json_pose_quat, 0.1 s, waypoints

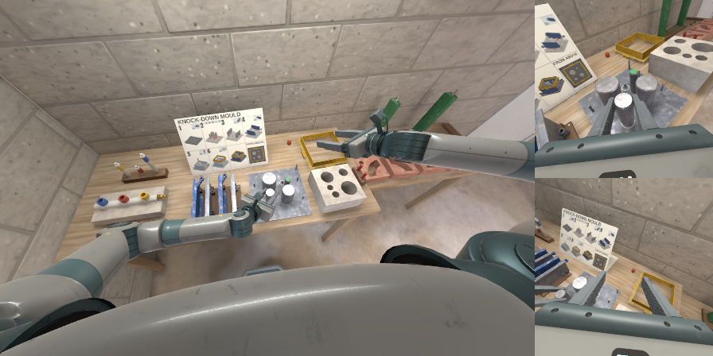R 563 -313 1138, 74 35 -57, 42 -91 0, 84. L 489 -81 910, 66 -48 -57, -59 -81 1, 41. Base. Head -9 57. Camera 124 -13 1617, 53 -8 -84, -15 -99 0
{"right": {"position": [0.563, -0.313, 1.138], "rotation": [0.100, -0.866, -0.192, -0.450], "gripper": 0.084}, "left": {"position": [0.489, -0.081, 0.910], "rotation": [0.145, 0.844, -0.273, 0.439], "gripper": 0.041}, "base": [0.000, 0.000, 0.000], "head": [-0.152, 0.998]}

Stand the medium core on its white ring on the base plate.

{"left": {"position": [0.488, -0.081, 0.906], "rotation": [0.141, 0.845, -0.269, 0.440], "gripper": 0.031}, "base": [0.000, 0.000, 0.001], "head": [-0.150, 0.997]}
